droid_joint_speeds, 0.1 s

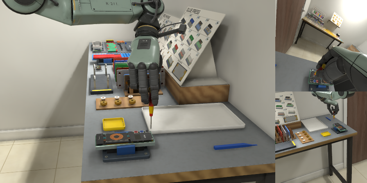R joints 7 42 45 -37 -109 122, 641 -207 146, -2 -10 -99, -69 -72 9, 1, tips 21 44 149, 32 66 151, 8 63 150, -13 50 71. Torso joints 824. Base. Camera 245 -787 425, 49 80 -35, 85 -52 0

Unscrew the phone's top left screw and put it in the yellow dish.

[-0.02, 0.08, -0.27, -0.04, 0.10, 0.11, 1.00, 0.000, 0.000, 0.000, 0.000, 0.000, 0.000, 0.000, 0.000, 0.000, 0.000, 0.000, 0.000, 0.000, 0.000, 0.000, 0.00]
